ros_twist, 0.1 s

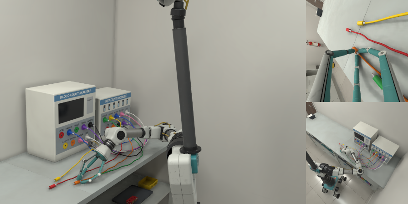R 542 -96 914, 42 67 -61, -32 -52 -79, 14, tips 0 -15 199, 12 6 199, -12 6 199. Base. Camera -2 1280 1660, 15 -96 -23, -98 -17 6

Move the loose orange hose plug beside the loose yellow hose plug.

twist: {linear: {x: 0.000, y: 0.000, z: 0.000}, angular: {x: 0.00, y: 0.00, z: 0.00}}
gripper: {position: 0.021}
thumb: {thumb_x: 0.000, thumb_y: 0.013, thumb_z: -0.001}
index: {index_x: 0.011, index_y: 0.008, index_z: 0.007}
middle: {middle_x: -0.013, middle_y: 0.010, middle_z: -0.001}
cmd_vel: {linear: {x: 0.000, y: 0.000}, angular: {z: 0.00}}
